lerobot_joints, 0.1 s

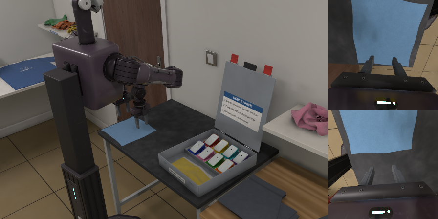R joints 66 4 -103 83 -72 -23 87, 361 54 107, 0 0 -100, 99 -15 0, 50. L joints 84 50 -126 104 -52 -13 42, 392 251 108, 0 0 -100, -99 15 0, 51. Torso joints 900. Base. Camera -782 -1271 1137, 62 62 -48, 68 -73 -6
{"right_j1.pos": 65.8, "right_j2.pos": 3.9, "right_j3.pos": -102.7, "right_j4.pos": 83.2, "right_j5.pos": -72.5, "right_j6.pos": -22.7, "right_j7.pos": 87.4, "right_grip.pos": 45, "left_j1.pos": 84.4, "left_j2.pos": 49.8, "left_j3.pos": -125.5, "left_j4.pos": 104.3, "left_j5.pos": -51.6, "left_j6.pos": -13.1, "left_j7.pos": 42.4, "left_grip.pos": 46, "t1.pos": 899.6, "forward.pos": 0.0, "left.pos": 0.0, "turn_left.pos": 0.0}

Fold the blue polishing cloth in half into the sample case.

{"right_j1.pos": 65.9, "right_j2.pos": 4.5, "right_j3.pos": -102.7, "right_j4.pos": 83.7, "right_j5.pos": -72.3, "right_j6.pos": -22.8, "right_j7.pos": 87.3, "right_grip.pos": 45, "left_j1.pos": 84.4, "left_j2.pos": 49.4, "left_j3.pos": -125.4, "left_j4.pos": 104.4, "left_j5.pos": -51.9, "left_j6.pos": -13.3, "left_j7.pos": 42.9, "left_grip.pos": 46, "t1.pos": 899.6, "forward.pos": 0.9, "left.pos": 29.8, "turn_left.pos": 0.0}
